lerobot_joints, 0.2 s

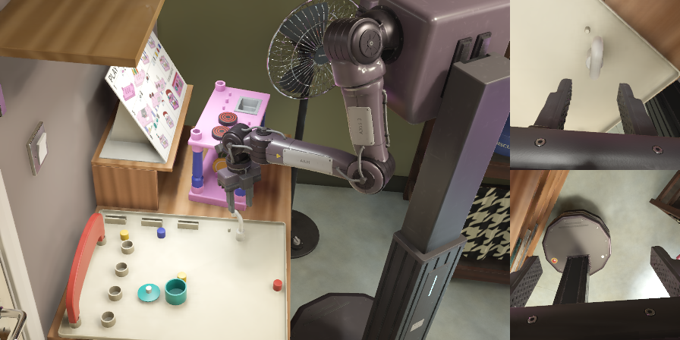R joints 121 44 -112 120 -79 18 164, 410 -170 1220, 0 0 -100, 0 -100 0, 110. L joints -23 -8 26 107 1 -91 -29, 253 360 885, -15 0 -99, 0 -100 0, 46. Torso joints 935. Base. Camera -754 1027 1995, 64 -45 -63, -53 -85 7
{"right_j1.pos": 120.6, "right_j2.pos": 44.4, "right_j3.pos": -112.0, "right_j4.pos": 120.3, "right_j5.pos": -79.2, "right_j6.pos": 18.5, "right_j7.pos": 163.5, "right_grip.pos": 100, "left_j1.pos": -23.4, "left_j2.pos": -7.7, "left_j3.pos": 26.3, "left_j4.pos": 107.3, "left_j5.pos": 1.4, "left_j6.pos": -90.7, "left_j7.pos": -28.7, "left_grip.pos": 41, "t1.pos": 935.5, "forward.pos": 0.0, "left.pos": 0.0, "turn_left.pos": 0.0}

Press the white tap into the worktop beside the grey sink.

{"right_j1.pos": 120.5, "right_j2.pos": 44.3, "right_j3.pos": -112.0, "right_j4.pos": 120.2, "right_j5.pos": -79.2, "right_j6.pos": 18.5, "right_j7.pos": 163.5, "right_grip.pos": 100, "left_j1.pos": -23.4, "left_j2.pos": -7.6, "left_j3.pos": 26.1, "left_j4.pos": 106.6, "left_j5.pos": 1.5, "left_j6.pos": -89.9, "left_j7.pos": -28.5, "left_grip.pos": 41, "t1.pos": 935.4, "forward.pos": 0.0, "left.pos": 0.0, "turn_left.pos": 0.0}
